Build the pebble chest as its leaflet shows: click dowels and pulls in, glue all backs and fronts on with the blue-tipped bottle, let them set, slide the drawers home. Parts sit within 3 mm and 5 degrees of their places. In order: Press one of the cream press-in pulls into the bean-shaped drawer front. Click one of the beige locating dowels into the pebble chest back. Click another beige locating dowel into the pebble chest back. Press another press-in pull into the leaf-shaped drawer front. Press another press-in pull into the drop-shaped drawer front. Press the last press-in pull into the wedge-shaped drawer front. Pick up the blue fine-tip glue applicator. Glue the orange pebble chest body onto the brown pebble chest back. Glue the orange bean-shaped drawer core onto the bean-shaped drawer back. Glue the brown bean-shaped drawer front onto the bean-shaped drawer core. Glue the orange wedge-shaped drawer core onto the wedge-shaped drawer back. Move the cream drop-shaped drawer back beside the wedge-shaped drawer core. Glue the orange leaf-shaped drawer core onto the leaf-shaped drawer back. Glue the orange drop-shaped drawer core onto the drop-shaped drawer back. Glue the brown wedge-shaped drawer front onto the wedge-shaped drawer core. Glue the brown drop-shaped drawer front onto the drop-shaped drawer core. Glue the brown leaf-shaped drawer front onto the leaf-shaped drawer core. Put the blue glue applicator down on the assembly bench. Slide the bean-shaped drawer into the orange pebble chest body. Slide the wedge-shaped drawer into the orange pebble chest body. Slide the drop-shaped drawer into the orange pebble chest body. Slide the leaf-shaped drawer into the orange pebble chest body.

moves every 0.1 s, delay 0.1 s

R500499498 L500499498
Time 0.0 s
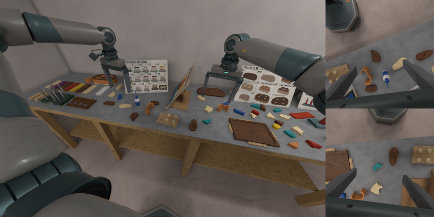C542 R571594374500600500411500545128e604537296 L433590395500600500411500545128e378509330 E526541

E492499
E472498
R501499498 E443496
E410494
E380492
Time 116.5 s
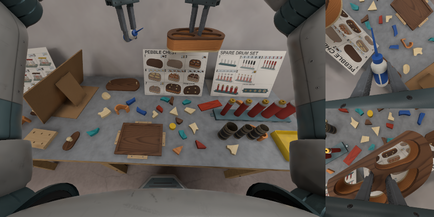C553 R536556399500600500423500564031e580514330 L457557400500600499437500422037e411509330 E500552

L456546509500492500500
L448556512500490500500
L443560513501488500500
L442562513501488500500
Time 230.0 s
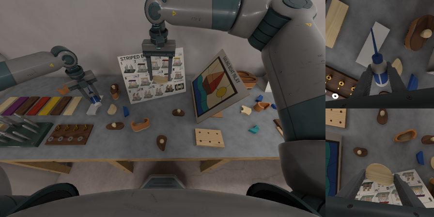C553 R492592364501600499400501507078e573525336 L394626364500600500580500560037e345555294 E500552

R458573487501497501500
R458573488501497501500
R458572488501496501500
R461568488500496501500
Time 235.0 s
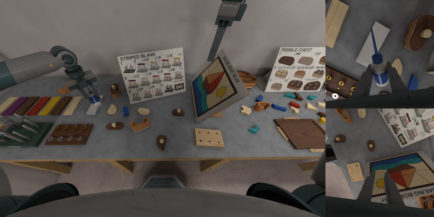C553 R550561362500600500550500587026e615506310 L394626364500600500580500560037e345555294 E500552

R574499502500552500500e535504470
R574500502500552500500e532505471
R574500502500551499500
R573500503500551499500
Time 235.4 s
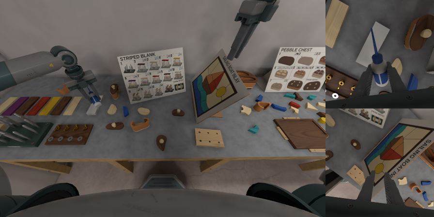C552 R573561362499600500589501546026e627508299 L394626364500600500580500560037e345555294 E500552

R573499503500551499500
R573501502500551500500
R573508502500551499500
R573516502500551499500e519513481
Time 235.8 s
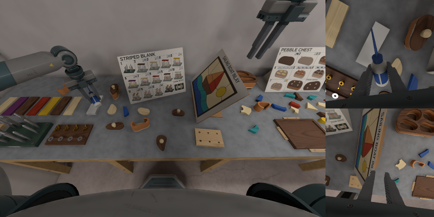C552 R596561363499600500600501491026e635511291 L394626364500600500580500560037e345555294 E500552

R572529502500550499500e519517483
R570541502500549499500e519522485
R566552502500546499500e519528486
R562560501500544499500e517529490
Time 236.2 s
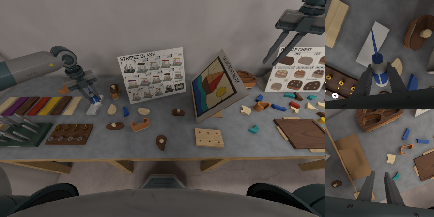C552 R621573364499600499576500435026e644518283 L394626364500600500580500560037e345555294 E500552

R558565502500541499500e514529492
R555567501500539499500e512529494
R553568501501538499500e510529497
R553568501501537499500e509534499
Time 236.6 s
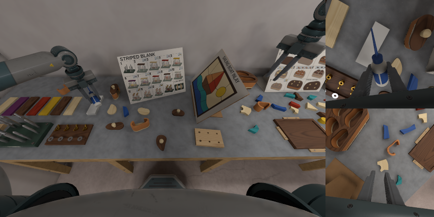C552 R637591365499600499545500411026e647525281 L394626364500600500580500560037e345555294 E500552

R552568501501537499500e507536503
R551565501501536500500e504533506
R545558501501532499500
R538549501501527499500
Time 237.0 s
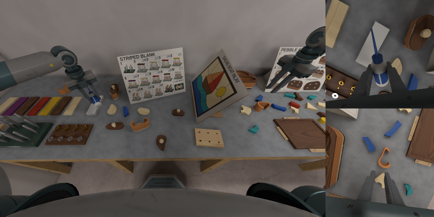C552 R654613366499600499506499400026e650536280 L394626364500600500580500560037e344555294 E500552

R528536501501520499500
R519525500501514499500
R511514500501508500500
R505506499
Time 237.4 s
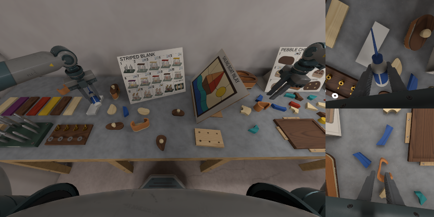C552 R663625366500600500484500401026e650542282 L394626364500600500580500560037e344555294 E500552

hold
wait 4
R499498499
R498498499
hold
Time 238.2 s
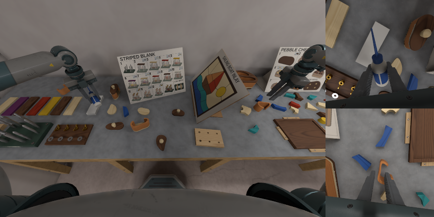C552 R664626366499600500482500402026e650543283 L394626364500600500580500560037e345555294 E500552

R498498499
hold
hold
R499507498
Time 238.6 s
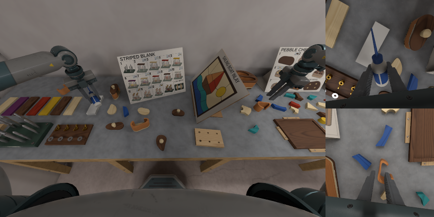C552 R663626366499600500482500402026e650543283 L394626364500600500580500560037e345555294 E500552

R499516498500501499500
R499525498
R499529499
R499530499
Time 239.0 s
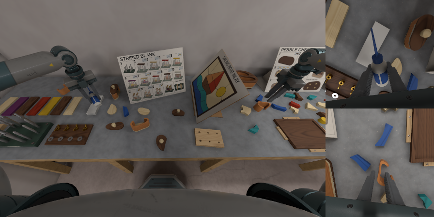C552 R663631366500600500481500402026e650544283 L394626364500600500580500560037e345555294 E500552

R499529499
R499524499
R499518498
hold
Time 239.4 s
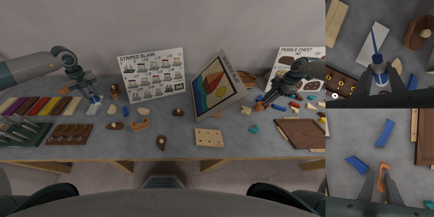C552 R663640366500600500481500402026e649548285 L394626364500600500580500560037e345555294 E500552

hold
R500500499
hold
R500499499500500500474
hold
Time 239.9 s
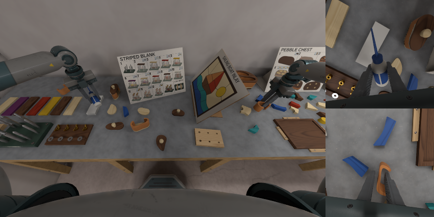C552 R663642366500600500481500402026e649549285 L394626364500600500580500560037e345555294 E500552

hold
hold
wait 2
R499488499 L512499494500498500500
R498476498500499500500 L525499489500496500500
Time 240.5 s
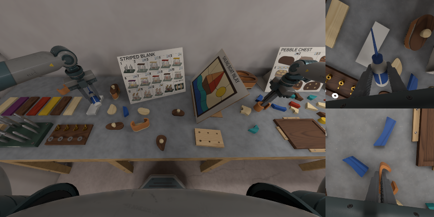C552 R663642366500600500481500402006e649549285 L394626364500600500580500560037e345555294 E500552

R495461489500492500500e506483485 L545499481500493500500
R492454476500483500500e512480474 L558498476500490500500
R487456460500471500500e519486457 L562498474500490500500
R482463448500462500500e522495446 L558498475499490499500
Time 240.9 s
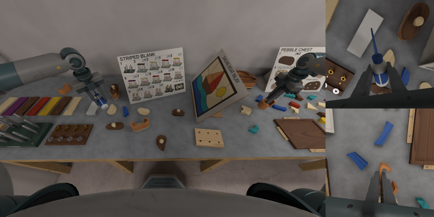C553 R662631362501600501491501400006e651545280 L408626358499600501575500566037e347555297 E500552

R479470440499456501500 L545499480499492499500
R478473438499453501500 L532499486
R477475437499452501500 L517499491
R477475436499452500500 L508499495
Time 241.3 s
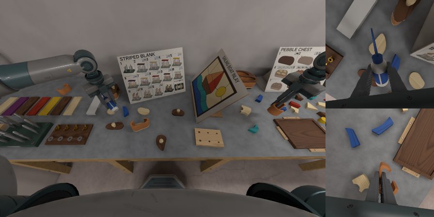C552 R655621345500600501537501407006e658545261 L421626353500600500569500572037e351555304 E500552

R477476435499452500500 L502499498500499500500
R477476436499452500500
R478476437498453500500
R479477440498455500500
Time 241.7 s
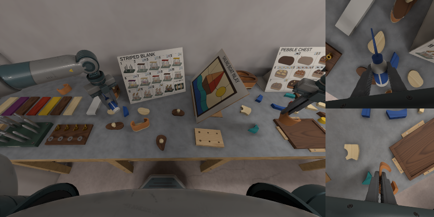C552 R648614325501600502579500438006e661552242 L423626352500600500569500573037e352555305 E500552

R481479446498460500500
R483483454499466501500e498520472
R487487465499474501500e498515481
R491491475499482501500e498513489
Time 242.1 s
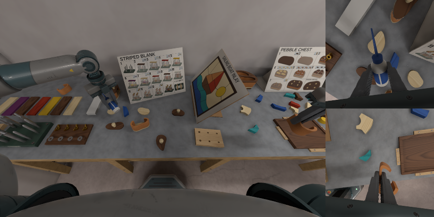C552 R642607308500600501598500480006e661562227 L423626352500600500569500573037e352555305 E500552

R495494485499489500500e499506495
hold
hold
hold
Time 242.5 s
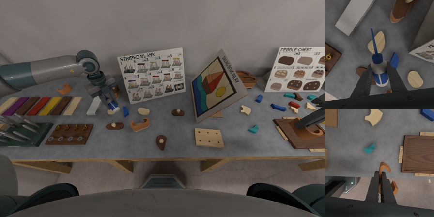C552 R641606305500600500599500489006e661564226 L423626352500600500569500573037e352555305 E500552

R499499499
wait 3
L498500499
L497500499
hold
hold
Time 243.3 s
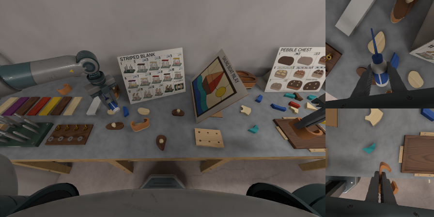C552 R641606305500600500599500489006e661564226 L423626352500600500569500573037e352556305 E500552

hold
hold
L502500498495500495500
L504501498490500488500
L508502498481500479500
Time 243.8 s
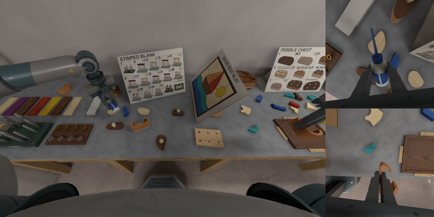C552 R641606305500600500599500489006e661564226 L423626352502600497569501573037e352556305 E500552

L511502499475500472500
L514502499471500466500
L515500500469499464500
L514500500469499464500
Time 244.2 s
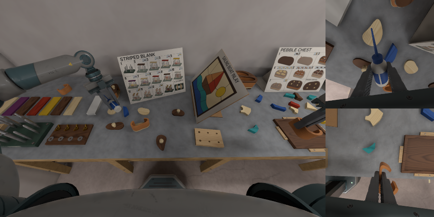C552 R641606305500600500599500489006e661564226 L426628352530591470569501572037e353561305 E500552

L513499501470499466500
L510503501474500470500
L508507501480500476500
L505511500487500485500
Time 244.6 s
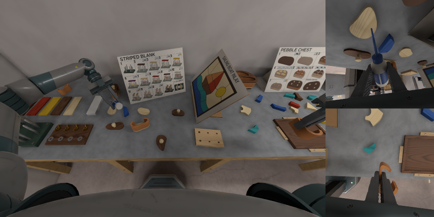C552 R641606305500600500599500489006e661564225 L430628352558561445569500573037e359572310 E500552

L502513499
L499512499
L497509500
L493505503
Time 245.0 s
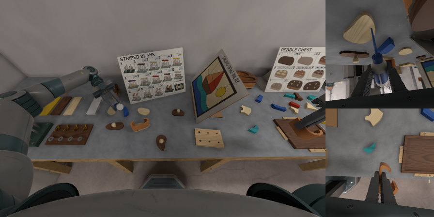C552 R641606304500600500599500489006e661564225 L431632352563550441569500573037e364579313 E500552

L490502504
L489500503
L490499500
L492498494
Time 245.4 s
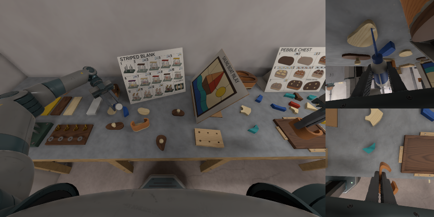C552 R641606305500600500599500489006e661564225 L428633354563550441568500573037e365579313 E500552

L494496489
L496496483
L497498478
L498500477
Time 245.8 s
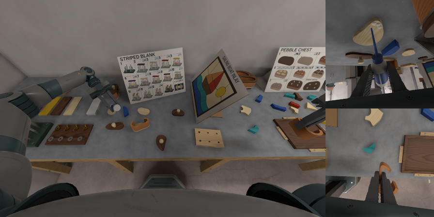C552 R641606305500600500599500489006e661564225 L427633350563550441569500573037e361579310 E500552

L498502479
L497501481
L497501482
L498500482e489496488
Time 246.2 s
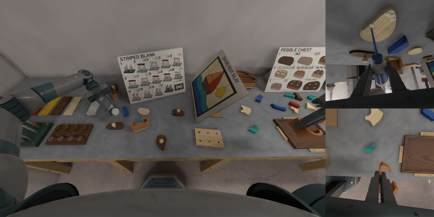C552 R641606305500600500599500489006e661564225 L426633344563550441569500573037e357579305 E500552

L499499482
L502498483
L505497485
L511496487
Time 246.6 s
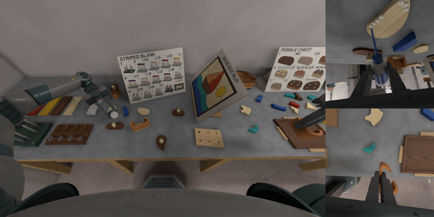C552 R641606305500600500599500489006e661564226 L426633339563550441568500573037e354578303 E500552

L516496490
L519498493
L518501497
L517502501
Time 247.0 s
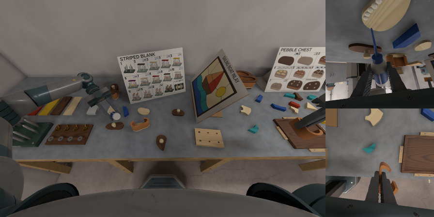C552 R641606305500600500599500489006e661564226 L431632336563550441569500573037e353577301 E500552

L515502504
L513501507
L509500509
L505499507
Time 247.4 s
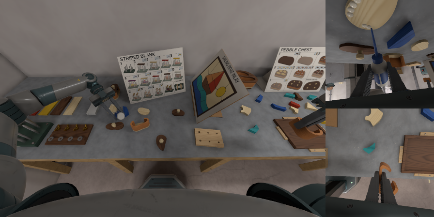C552 R641606305500600500599500489006e661564226 L436633338563550441569500573037e355579304 E500552

hold
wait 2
L500499499
hold
hold
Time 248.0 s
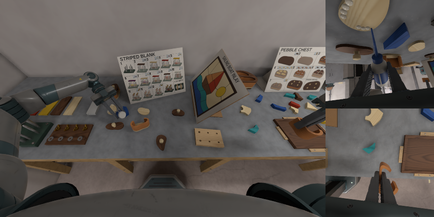C552 R641606305500600500599500489006e661564226 L437633339563550441569500573037e357579305 E500552

L500488499
L502477499
L516467499504500504500
L534465498507500508500
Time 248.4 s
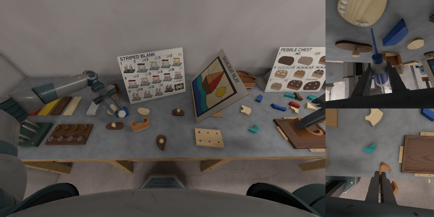C552 R641606305500600500599500489006e661564225 L437629339563550441568500573037e356578305 E500552

L555473498512500513500
L568483498515500516500
L576491498516500517500
L578494498517500517500e543473544
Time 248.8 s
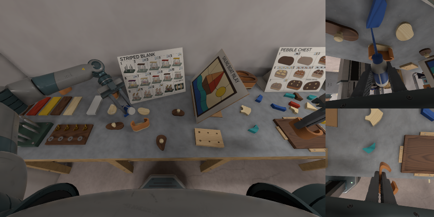C552 R641606305500600500599500489006e661564226 L454622339554566448569501573037e359571310 E500552

L578495498517500518500
L578494499518500518500
L578494498518500518500
L578493499518500518500
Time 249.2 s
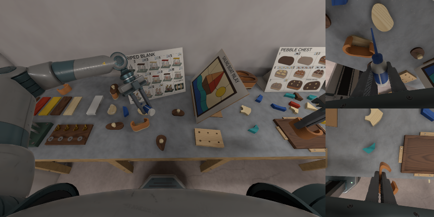C552 R641606305500600500599500489006e661564226 L482620338537586464569501572037e379559328 E500552

L577493499518500518500
L577492499518500518500
L575492499518500518500
L572492499517500517500
